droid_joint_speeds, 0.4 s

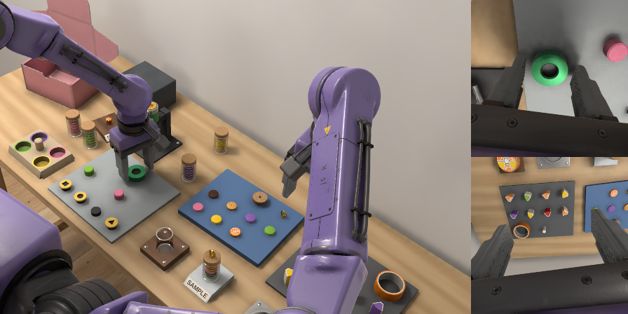R joints 147 70 58 99 57 140 154, 440 -389 308, 0 0 -100, 0 100 0, 94. L joints 132 -11 18 90 3 -49 113, 518 78 33, 0 0 -100, -96 29 0, 55. Torso joints 687. Base. Camera -163 -599 983, 62 38 -69, 57 -82 7

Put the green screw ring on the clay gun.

[0.00, 0.00, 0.00, 0.00, 0.00, 0.00, 0.00, 0.00, -0.04, -0.01, -0.01, -0.02, 0.00, 0.02, -0.01, 0.41, 0.000, 0.000, 0.000, 0.000]
